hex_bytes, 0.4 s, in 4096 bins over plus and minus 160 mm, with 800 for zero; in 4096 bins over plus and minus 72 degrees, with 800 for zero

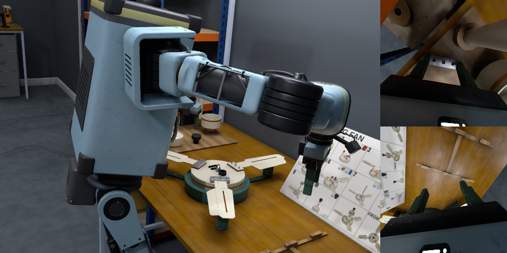R 349 462 908, 0 100 0, -49 0 -87, 74. L 40 645 1831, 8 98 16, 90 -1 -43, 63. Base. Camera 668, 2 34 94, 100 -6 0

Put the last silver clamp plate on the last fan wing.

80080080080080080054786080961180480781C8AB800800800
